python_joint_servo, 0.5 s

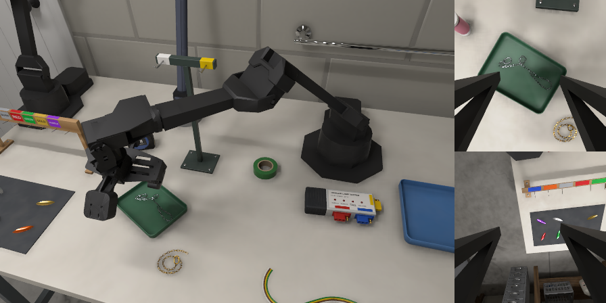R joints 0 -19 91 -1 109 3, 300 -471 322, -1 -1 -100, 6 100 -2, 66. L joints 48 47 41 16 107 51, 362 59 107, -37 2 -93, -1 100 2, 66. Camera 757 384 626, -69 -24 -68, -28 96 -5
right.servo_j([0.008, -0.336, 1.585, -0.015, 1.903, 0.059])
right.gripper.move(0.066)
left.servo_j([0.831, 0.823, 0.722, 0.278, 1.860, 0.887])
left.gripper.move(0.066)

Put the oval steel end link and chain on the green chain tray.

finish()
